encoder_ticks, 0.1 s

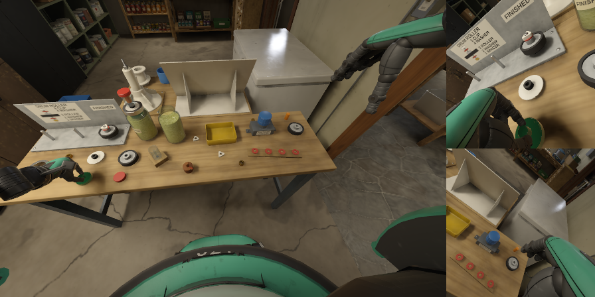R joints 23 72 20 135 78 -101 38, 376 -313 380, 0 0 -100, 100 0 0, 96, tips 15 -12 123, 21 106 124, 4 106 125, -13 107 122, -28 104 102. L joints 41 92 -74 104 28 -28 78, 424 505 32, 6 2 -100, -93 -36 -6, 5, tips 15 -32 124, 15 -61 125, 7 -44 64, -10 -41 57, -21 -40 52. Torso joints 272. Base. Camera 118 -8 557, 59 -7 -81, -10 -99 1
2307,2872,2274,3583,2932,897,2478,96,15,-12,123,21,106,124,4,106,125,-13,107,122,-28,104,102,2514,3097,1209,3229,2371,1725,2941,5,15,-32,124,15,-61,125,7,-44,64,-10,-41,57,-21,-40,52,272,0,0,2048

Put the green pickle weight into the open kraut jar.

2306,2871,2275,3584,2931,896,2477,96,15,-12,123,21,106,124,4,106,125,-13,107,122,-28,104,102,2515,3103,1211,3235,2375,1722,2938,0,17,-47,120,18,-47,120,7,-45,63,-10,-41,57,-21,-41,51,272,0,0,2048
